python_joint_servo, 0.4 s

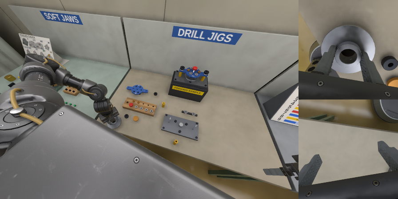R joints 113 72 -121 130 -79 0 115, 361 -439 220, 0 -1 -100, -51 86 0, 110. L joints 72 68 -122 129 -53 -34 25, 264 399 34, 0 0 -100, 90 -44 0, 47. Torso joints 823. Base. Head 27 54. Camera 116 35 710, 52 27 -81, 45 -89 0
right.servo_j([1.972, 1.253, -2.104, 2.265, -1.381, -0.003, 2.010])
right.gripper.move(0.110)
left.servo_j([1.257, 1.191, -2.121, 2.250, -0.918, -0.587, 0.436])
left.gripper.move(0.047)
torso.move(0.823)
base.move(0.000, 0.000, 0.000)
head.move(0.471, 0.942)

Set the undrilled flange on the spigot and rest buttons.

right.servo_j([1.970, 1.254, -2.105, 2.263, -1.379, -0.005, 2.007])
left.servo_j([1.400, 0.920, -2.091, 2.384, -1.159, -0.539, 0.922])
left.gripper.move(0.037)
